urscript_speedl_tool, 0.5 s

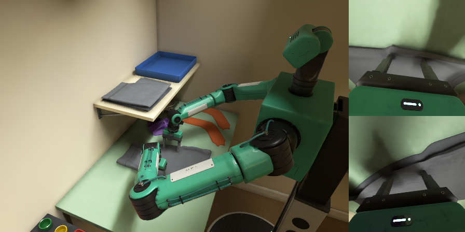R -3 935 1023, -8 98 -19, 93 0 -38, 80. L -73 935 839, 10 97 24, -93 0 37, 80. Base. Camera 953, 1 56 83, 100 -2 0

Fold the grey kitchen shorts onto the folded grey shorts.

speedl(in_tool([0.001, -0.001, 0.005, 0.00, 0.00, 0.00]), a=5) # right
rq_move(76) # right
speedl(in_tool([0.000, 0.000, 0.001, 0.01, 0.01, 0.00]), a=5) # left
rq_move(76) # left
set_base([0.000, 0.000, 0.000])
